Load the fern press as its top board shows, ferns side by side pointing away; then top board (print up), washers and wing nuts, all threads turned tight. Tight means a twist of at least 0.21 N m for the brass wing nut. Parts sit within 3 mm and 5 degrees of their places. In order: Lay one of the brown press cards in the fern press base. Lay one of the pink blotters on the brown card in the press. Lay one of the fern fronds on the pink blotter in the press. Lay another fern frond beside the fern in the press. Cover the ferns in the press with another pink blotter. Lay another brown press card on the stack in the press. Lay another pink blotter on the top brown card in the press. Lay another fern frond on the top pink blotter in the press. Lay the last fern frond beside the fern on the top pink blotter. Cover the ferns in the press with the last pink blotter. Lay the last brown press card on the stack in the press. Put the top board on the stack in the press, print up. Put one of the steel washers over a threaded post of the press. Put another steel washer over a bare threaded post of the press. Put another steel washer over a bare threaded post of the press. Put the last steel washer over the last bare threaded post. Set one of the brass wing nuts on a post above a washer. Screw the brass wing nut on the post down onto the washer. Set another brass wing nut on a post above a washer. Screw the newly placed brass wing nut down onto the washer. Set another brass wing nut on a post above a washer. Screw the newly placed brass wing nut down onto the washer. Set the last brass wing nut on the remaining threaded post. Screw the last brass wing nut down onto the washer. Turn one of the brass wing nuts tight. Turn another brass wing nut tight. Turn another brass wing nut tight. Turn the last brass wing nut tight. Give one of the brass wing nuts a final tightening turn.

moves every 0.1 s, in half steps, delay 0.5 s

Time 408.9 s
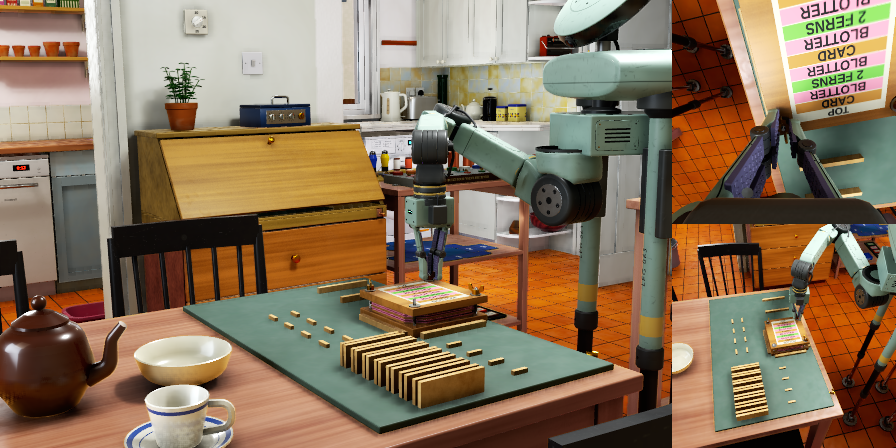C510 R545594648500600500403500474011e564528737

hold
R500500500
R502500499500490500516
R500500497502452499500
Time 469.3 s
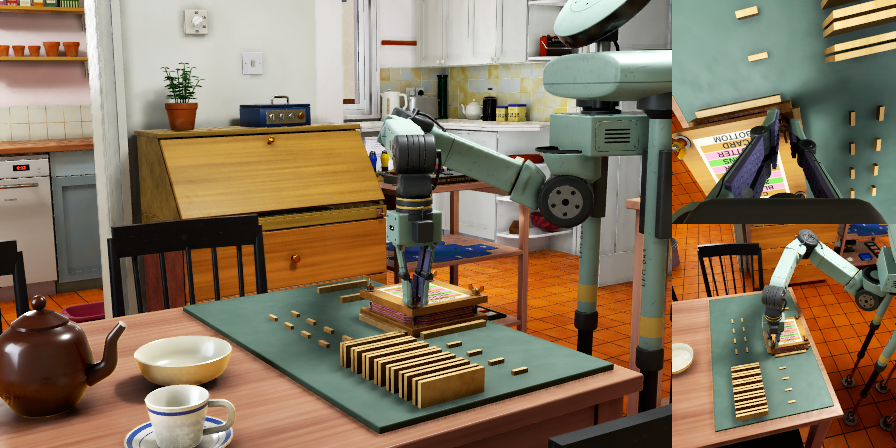C510 R534594599500600500404500471011e538528689

hold
R500500500500498500516
R500500500500466500500
R500500500500420500500e487532502
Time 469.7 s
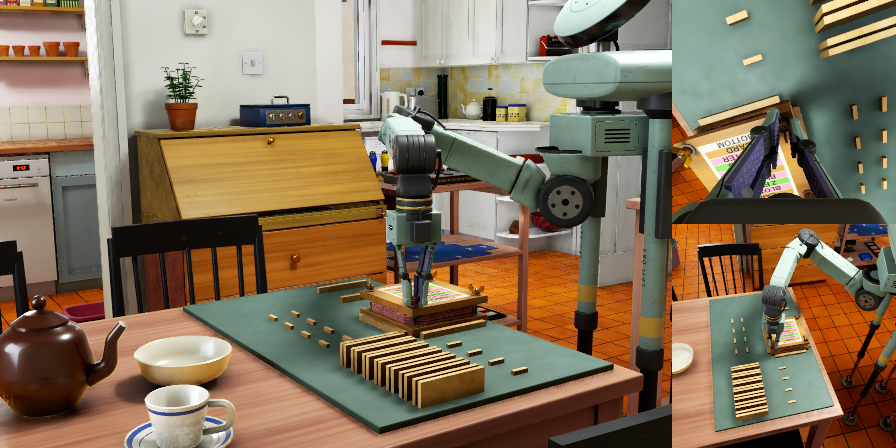C510 R534594599500600500403500476011e538527689

R500500500500390500500
R500500500500382500500
R502500499501378502500
R500500497501376502500
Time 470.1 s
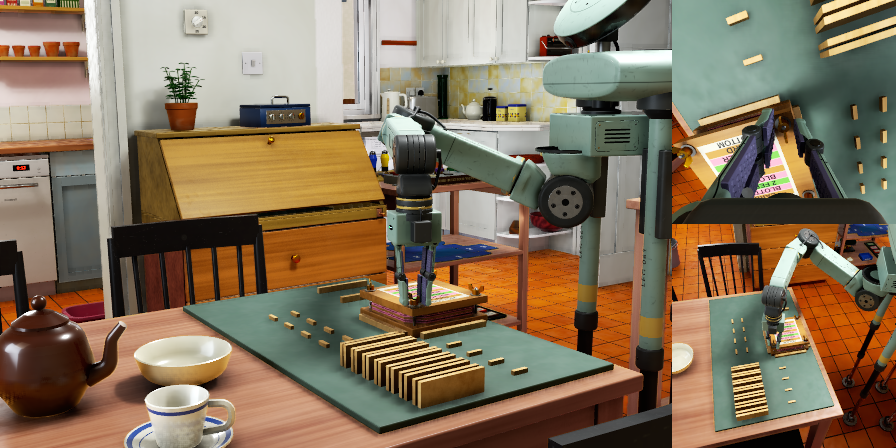C510 R534594599500600500403500476026e538527689

R500502500500380500500e489538498
R500502500500380500500
R501500502500380500500
R502498499501378502500
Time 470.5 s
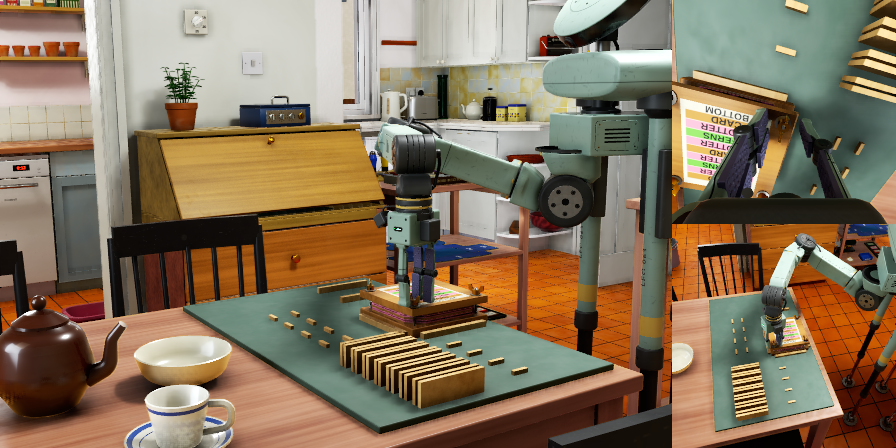C510 R534594599500600500430500428038e535534690

R500500500501378502500
R500502500500380500500e493532493
R501500502500378500500e496518498
R501500502500378500500e502492503
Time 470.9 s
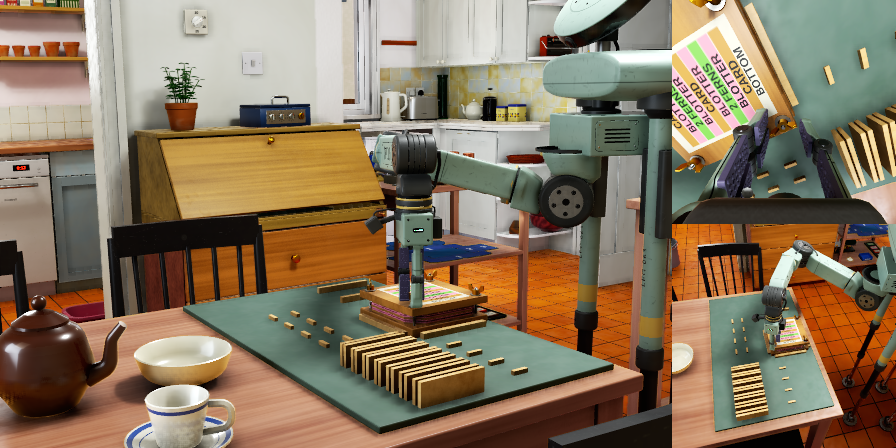C510 R534594599500600500519500402038e533541689

R501500502501378502500
R500500500501380502500
R500500500500378500500e499502496
R498500501502378499500e501494502
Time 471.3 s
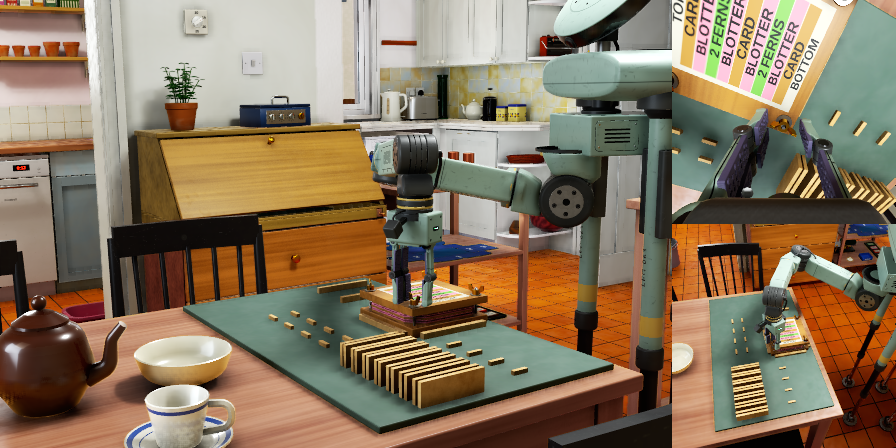C510 R534594599500600500581500441038e532547689

R498500501500378500500
R500500500500378500500e499506498
R500500500500380500500e502490503
R498500501501380502500
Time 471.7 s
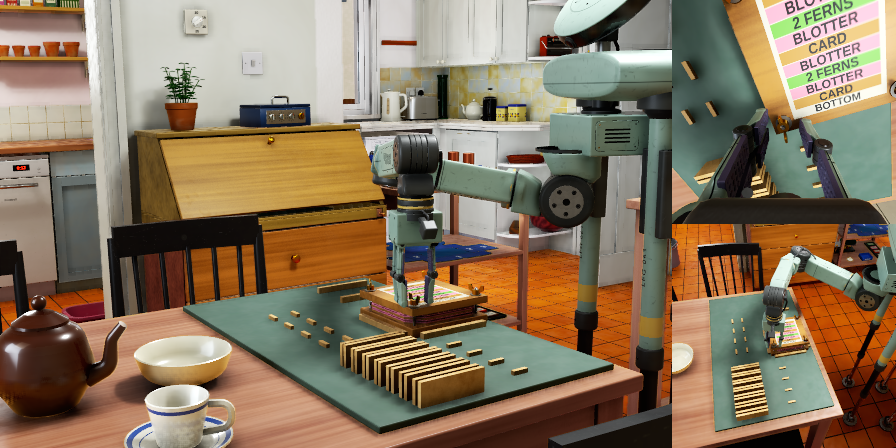C510 R534594599500600500595501532038e532547689

R498500501501380502500
R499500498500376500500e500500500
R499500498500376500500e502490503
R500500500500380500500
